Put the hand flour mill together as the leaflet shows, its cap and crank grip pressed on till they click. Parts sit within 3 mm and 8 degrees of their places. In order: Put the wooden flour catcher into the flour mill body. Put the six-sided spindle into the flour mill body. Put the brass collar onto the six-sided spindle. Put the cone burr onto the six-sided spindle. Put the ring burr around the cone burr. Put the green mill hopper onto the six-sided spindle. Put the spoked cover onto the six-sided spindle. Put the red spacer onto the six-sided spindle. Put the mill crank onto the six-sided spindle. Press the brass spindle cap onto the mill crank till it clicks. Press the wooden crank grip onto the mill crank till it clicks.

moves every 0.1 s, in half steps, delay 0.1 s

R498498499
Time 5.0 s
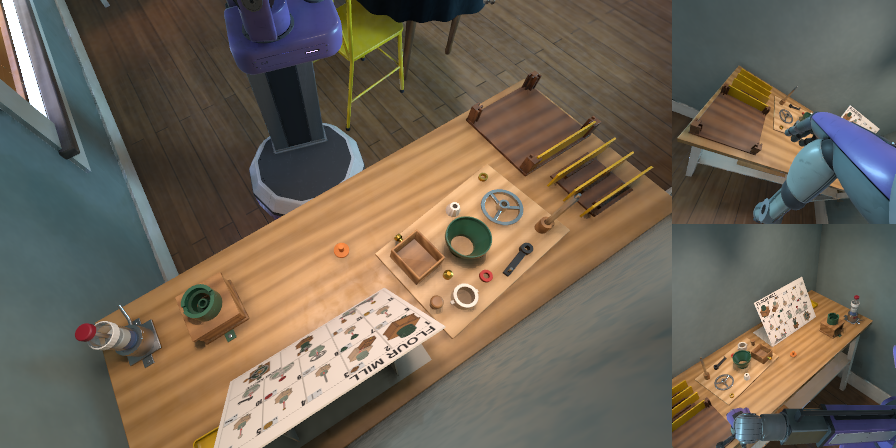C565 R577635465500600500525500403093t515490622i521603619m504605623r487605619l472601598e543594491

B504503500
B515510500
B528519501
B537526501
B540528501
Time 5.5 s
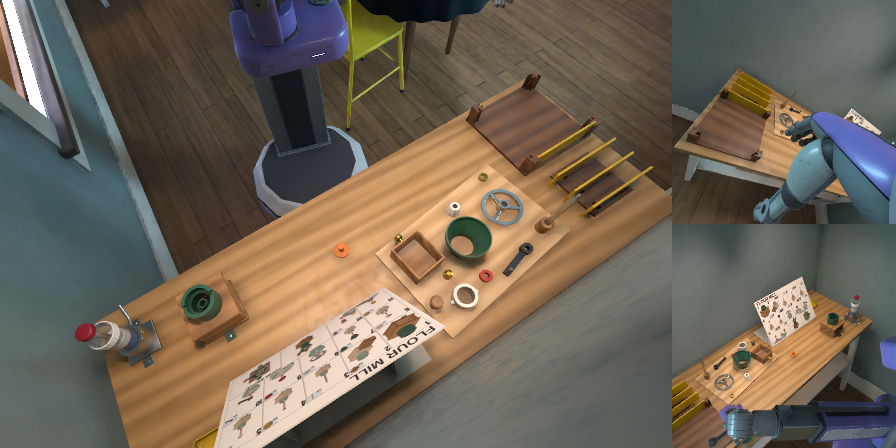C565 R586635456500600500525500403093t515490622i521603619m504605623r487605619l472601598e552594482

B537526501
B528519501
B514510500
hold
hold
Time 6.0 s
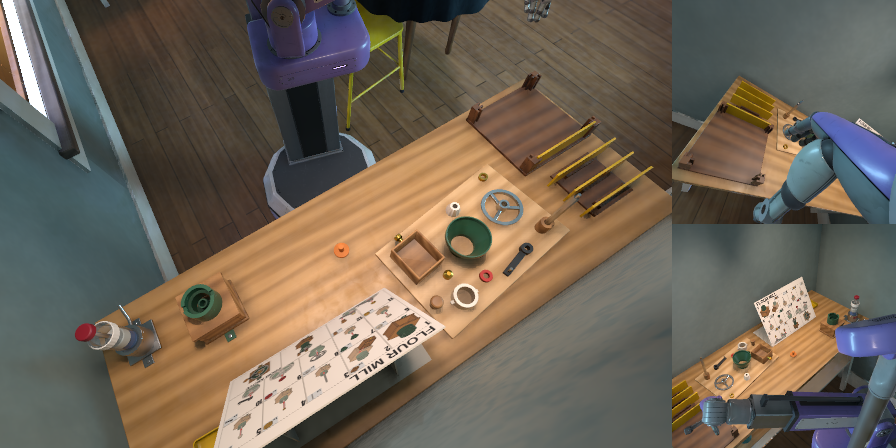C565 R598635447500600500525500403093t515490622i521603619m504605623r487605619l472601598e563594473

hold
hold
R492504484500504500500
R479510466499508498500
R464520441501514498500
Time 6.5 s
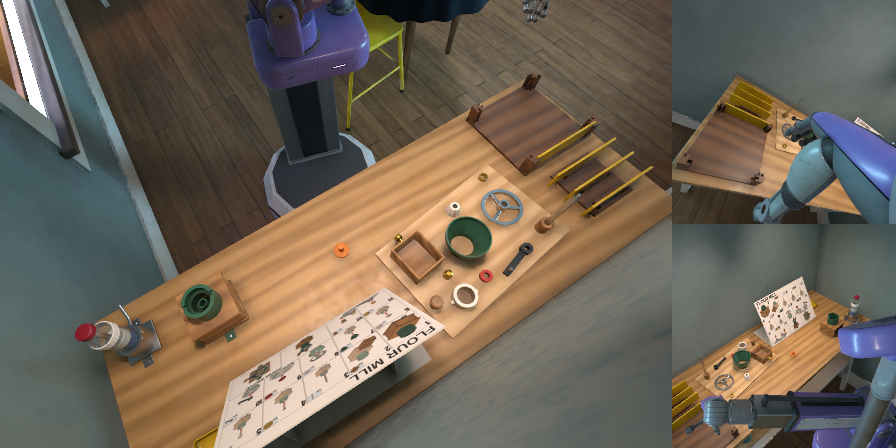C565 R596636446500600500523500403093t515490622i521603619m504605623r487605619l472601598e563594473

R455526423501520498500
R449530408499524498500
R445532403499526498500
R445534401499526496500
R444534399499526496500
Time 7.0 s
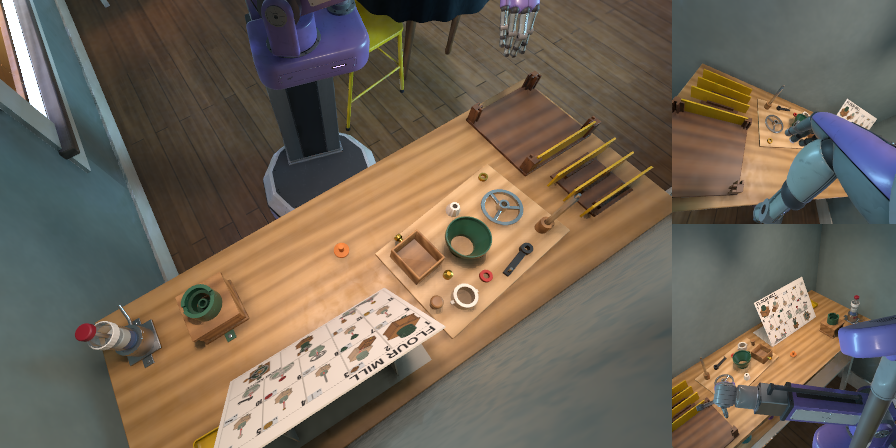C565 R584644423503600501503501400093t515490622i521603619m504605623r487605619l472601598e554602455

R443534401498526499500
R443532401498526499500
R445534401497526497500
R445534401499526496500
R445534403498526499500
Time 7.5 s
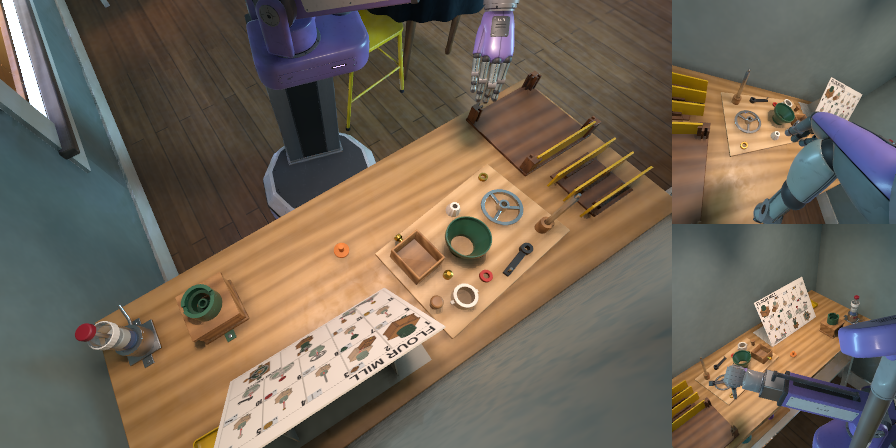C565 R572652401505600500483500401093t515490622i521603619m504605623r487605619l472601598e548608439

R445532403498526499500
R445532401497526497500
R445534401497526497500
R443534401498526499500
R445534403498526499500
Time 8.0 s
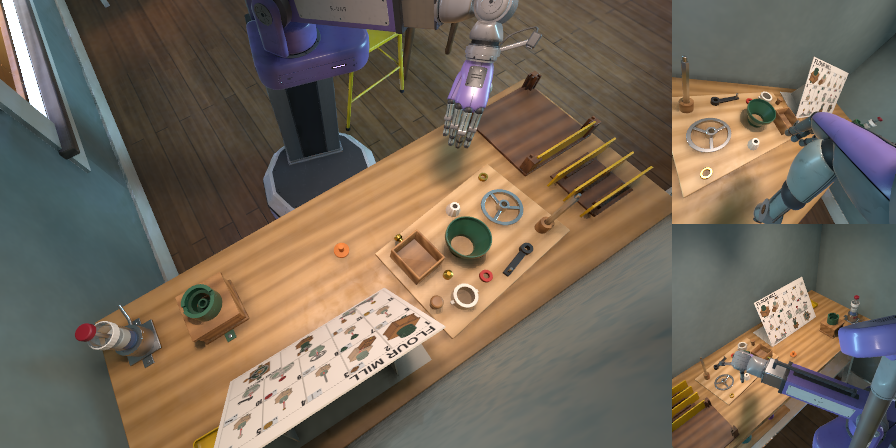C565 R558661376507600498462501408093t515490622i521603619m504605623r487605619l472601598e541615420

R445532401497526497500
R445534401495526497500
R443532401496526499500
R443534403496526499500
R445532403498526499500
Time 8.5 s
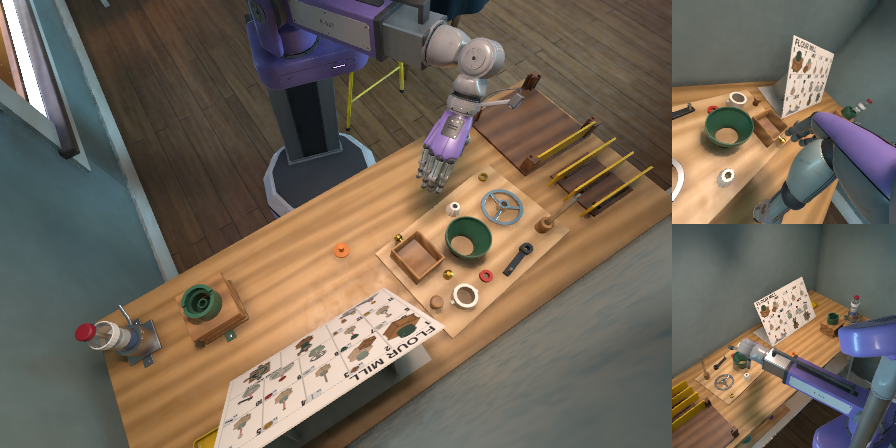C565 R545670352508600495442501418093t515490622i521603619m504605623r487605619l472601598e535623398

R447534402498524499500
R445532401496526499500
R445534403495526497500
R450538412495524497500
R457542424498520499500
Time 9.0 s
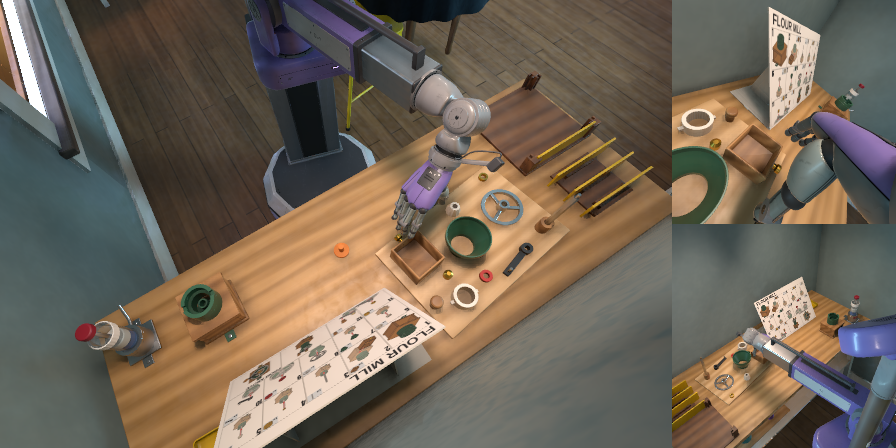C565 R531679327509599491426501433093t515490622i521603619m504605623r487605619l472601598e530630375

R473544453498512501500
R489538480
R497522497
R498506501
hold
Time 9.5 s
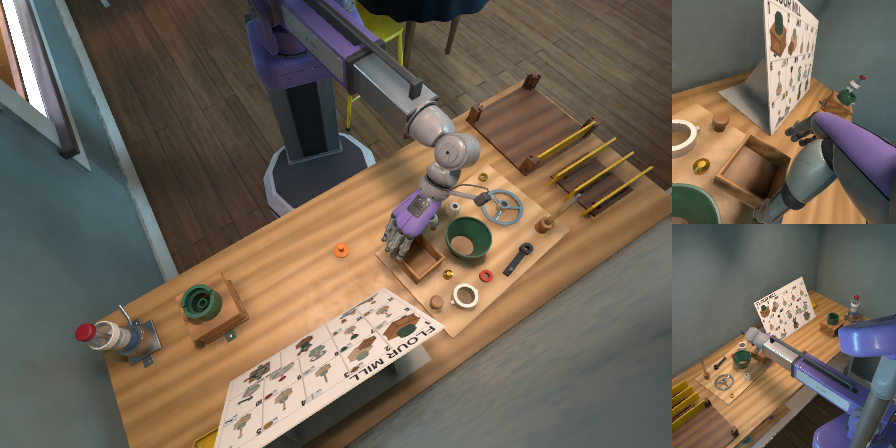C565 R527688319508599490421500438093t515490622i521603619m504605623r487605619l472601598e528638365

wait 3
R496496501
hold
hold
R497498503
hold
hold
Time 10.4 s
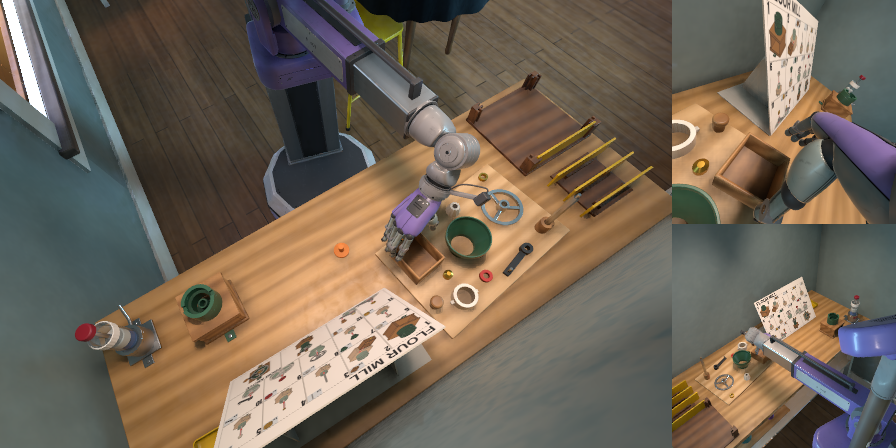C565 R527688319508599490421500438093t515490622i521603619m504605623r487605619l472601598e527638365

hold
Ri501500500r500494502l500499501
Ri502500500m501500500r500471501l501484506
Rm502500500r502441486l505455503
Ri502500500m502500500r503436464l508439484
Rr502456459l508449471
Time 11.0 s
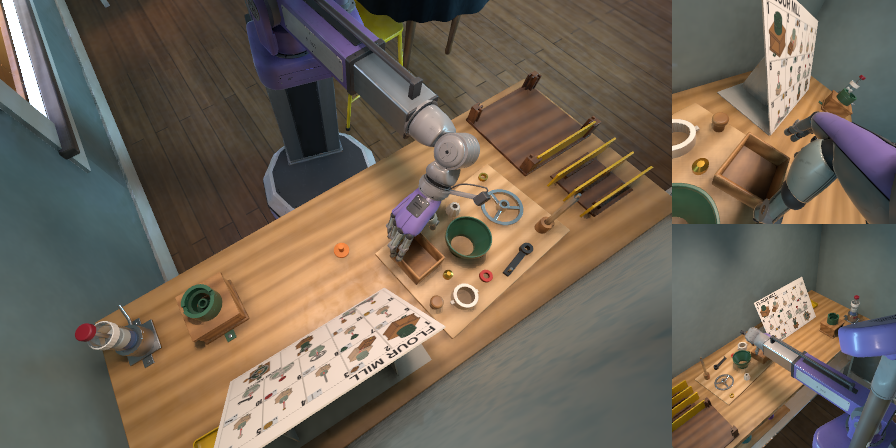C565 R527688319508599490421500438093t515490622i523603619m506605623r489550609l476560603e527638365

Rr501482474l505474472
Rr501495487l503492482
Rr501499495l502498495
R498504501r501499495l502499498
R498518501r501500498l502499498
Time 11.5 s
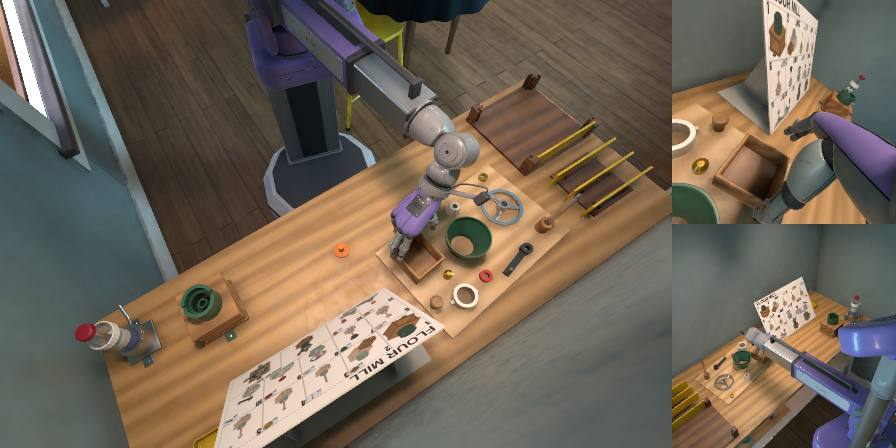C565 R527688319508599490421500438093t515490622i524603619m506605623r491532580l481533574e527638365

R499530502499498498500r500500498
R499536502
R497534503l501500499
R497532503500498500500
R496522501
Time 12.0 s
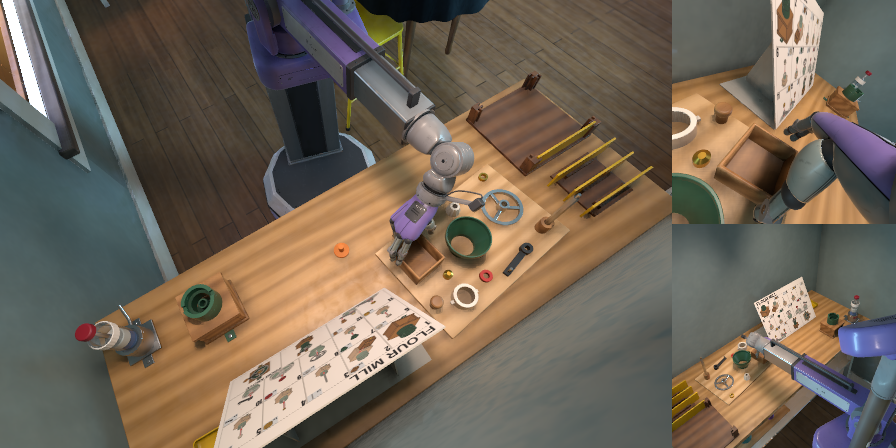C565 R527696320509599489422500437093t515490622i524603619m506605623r491532578l482532571e527645366

hold
R498500501
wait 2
Rt500502500i500499500m500498500
Rt500505500i500496501m500495500
Rt500505500
Rt500505500m500495500
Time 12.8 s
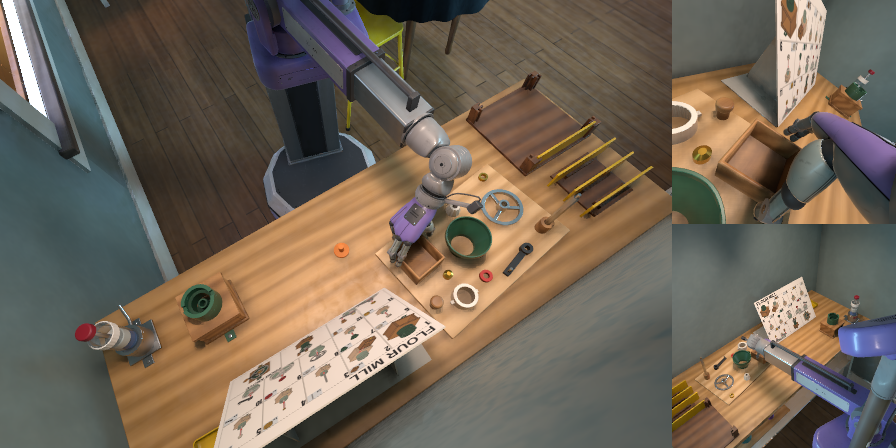C565 R527698320509599490422500437093t515492622i524602619m506603623r491532578l482532571e527647366

Rt500505500i500497501m500495500
Rt500505500i500495502m500495500
Rt500505500i500492502m500495500
Rt500501500i500489502m501500500
Rt500517500i499482502m500492500r500499498l501500498
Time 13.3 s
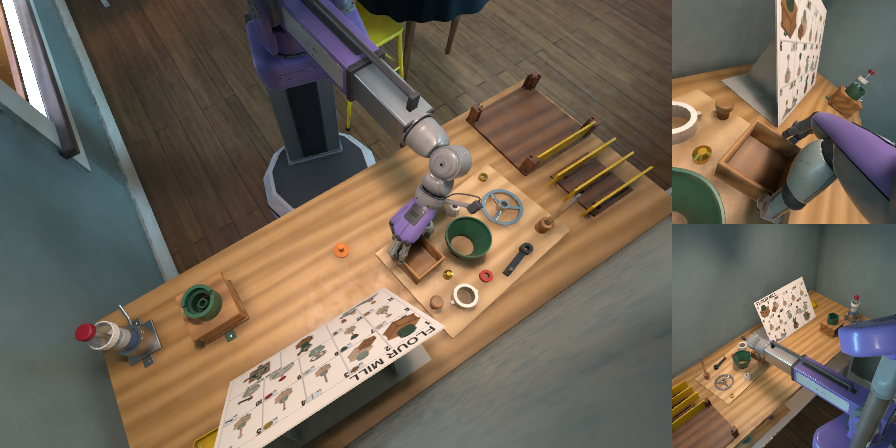C565 R527698320509599490422500437084t515498622i524597621m506597623r491532578l482532571e527647366

Rt501535498i498476502m500483500r500499496l502499496
Rt503549492i498470500m499477498
Rr500499496l502499496
Rt504550491r500499496l502499496
Rt504549491r500499496
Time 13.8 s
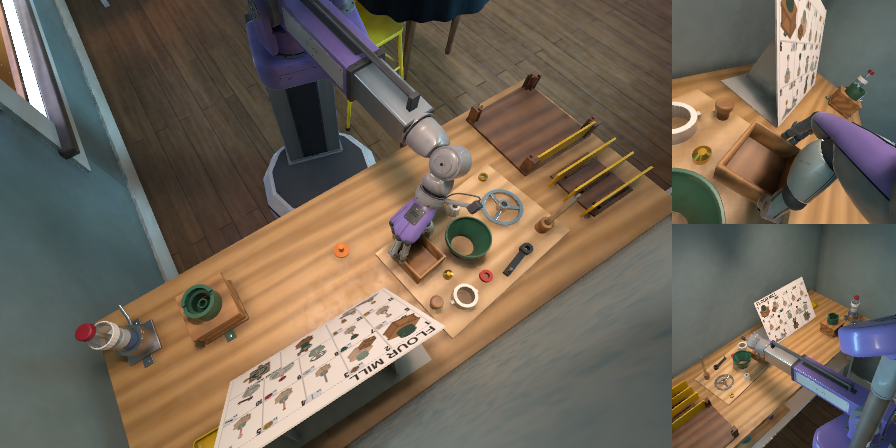C565 R527698320509599489422500437080t515499622i524593622m506593623r492531575l483531567e527647366

Rt504548491r500499496l501500496
Ri497470500r500499496l501500496
R498490501
R498472501r500499496l501500497
R486448502
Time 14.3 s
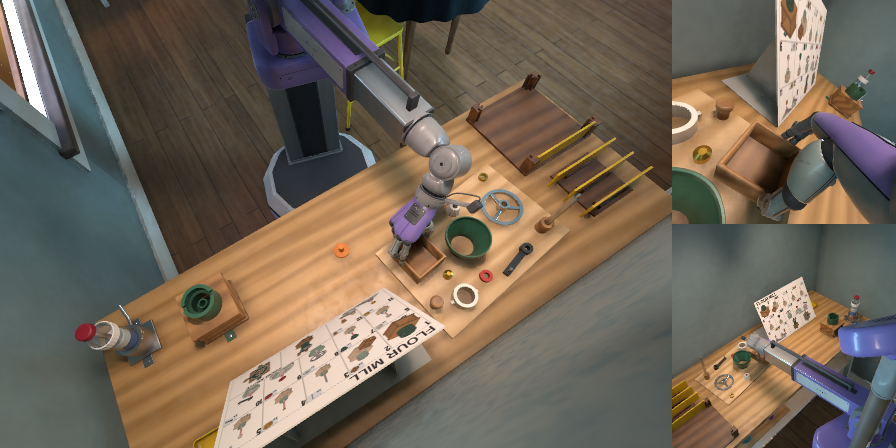C565 R527698320509599490423501437079t515499623i524594622m506594623r492529569l483530561e527647366

R467424500m500478498r500500496l500500498
R440424501501500502500
R411440501503500503500
R391458502503500503500r500500497l500501499
R385466501503500503500
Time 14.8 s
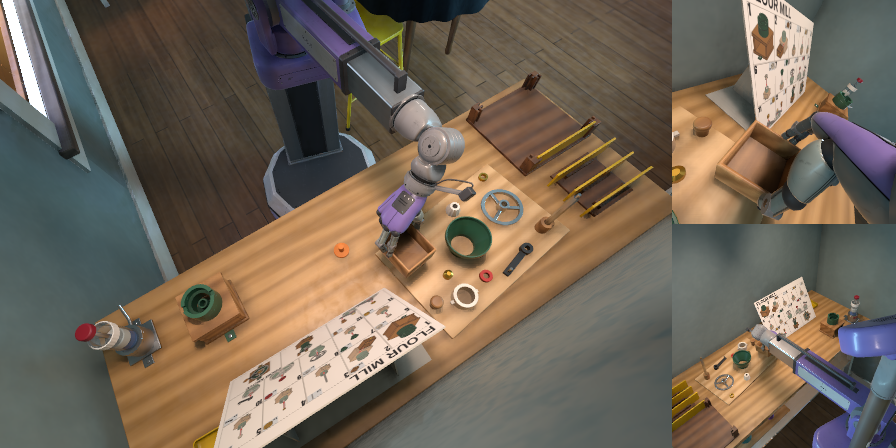C565 R516683320508599491423500437079t515500623i524594622m506594623r492529566l483530558e518634366

R383468502503498503500
R380472501503498503500
R383476502503500503500
R383478502503500505500
R383480502503500505500
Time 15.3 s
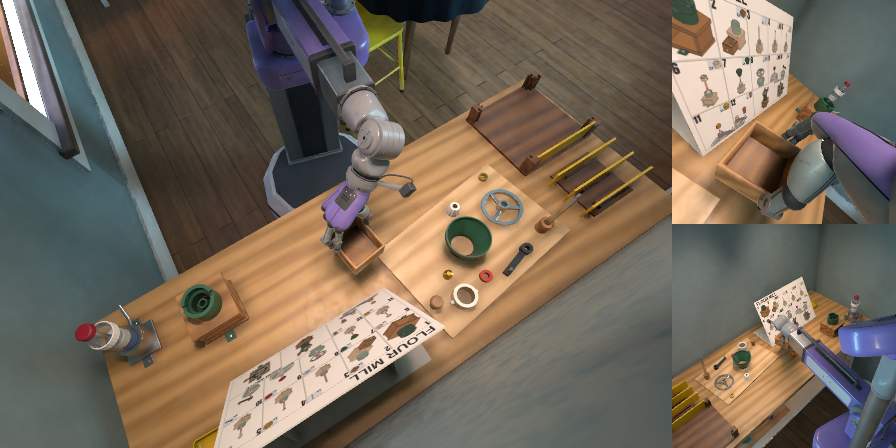C565 R487676320506600494423500436079t515500623i524594622m506594623r492529564l483531556e494628367

R380482501503500505500
R380484501503500503500
R380486501503500503500
R380486501503500505500
R381488503505500505500
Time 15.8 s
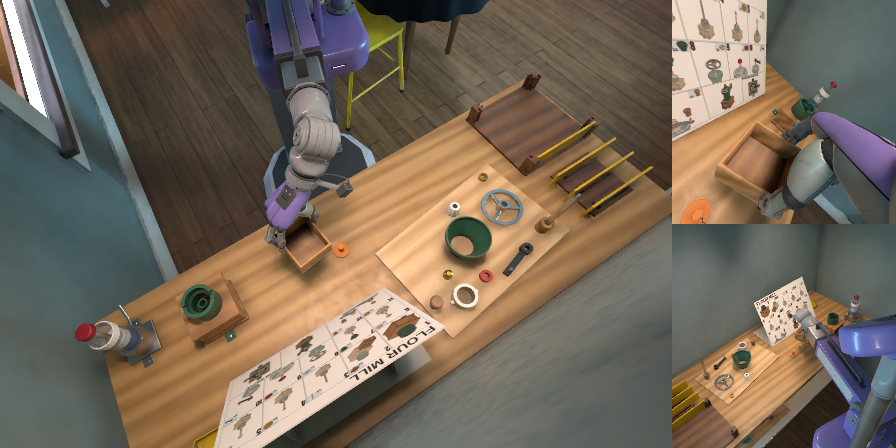C565 R458672320503600497424500435079t515500623i524594622m506594623r492529564l483531556e470625367

R381490503
R378492501503498503500
R380494501503498505500
R383496502t502547491m501478498l501500501
R383500502503500505500
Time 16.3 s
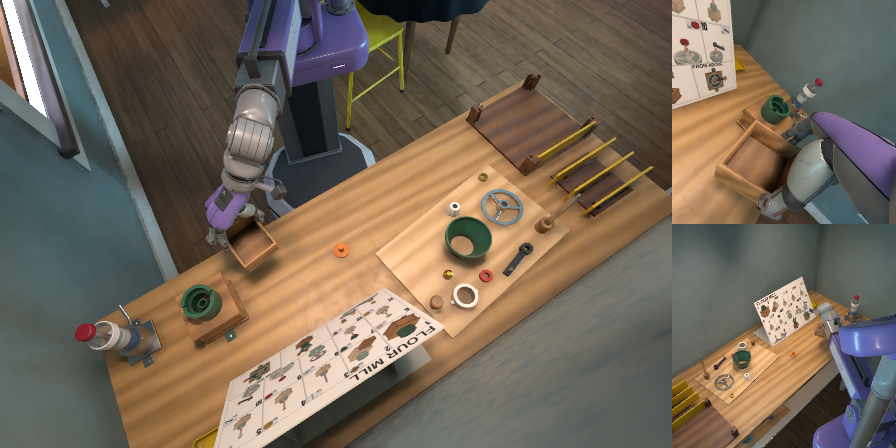C565 R428670320500600501425501434079t515500623i524594622m506594623r492529564l483531556e447623366

R383502502503500505500
R382504500503500505500
R383508502503500505500
R393520501
R411540501501500504500
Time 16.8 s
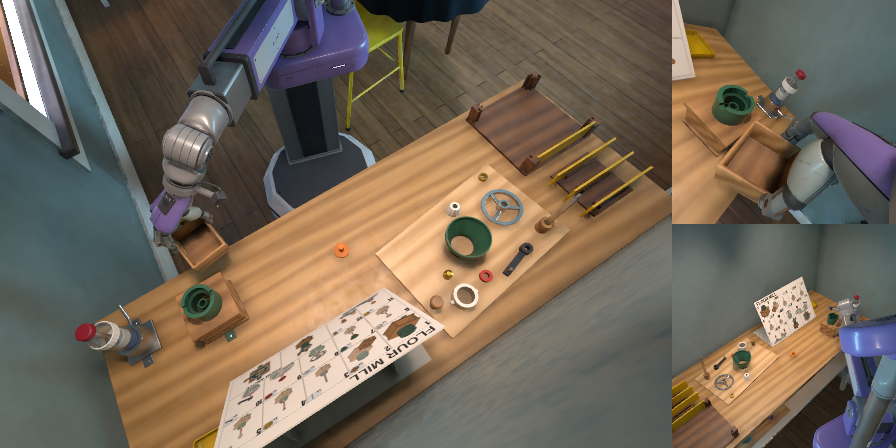C565 R396672321497600505425501434079t514500623i524594622m507594623r492529564l483531557e420625364

R440558501
R469570502501500502500
R493570498t504547491
R506562490
R512548484
